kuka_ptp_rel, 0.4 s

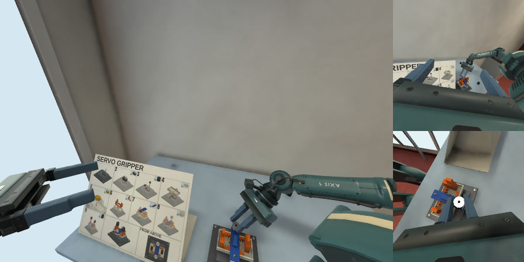R joints 87 101 -114 122 -56 48 -81, 301 -305 892, 17 68 -71, 97 -24 0, 25. L joints 38 38 -20 121 -70 57 -25, 400 49 1164, 9 -99 -7, -99 -9 12, 110. Torso joints 394. Base. Camera 111 -44 1359, 81 -44 -39, -48 -88 0

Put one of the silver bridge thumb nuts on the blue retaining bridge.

R: PTP_REL {A1 -0.21, A2 -0.36, A3 -0.15, A4 -0.20, A5 -0.17, A6 -0.25, A7 0.07}
R: GRIP(0.0)
L: PTP_REL {A1 0.07, A2 -0.04, A3 -0.06, A4 -0.07, A5 -0.03, A6 0.01, A7 0.01}
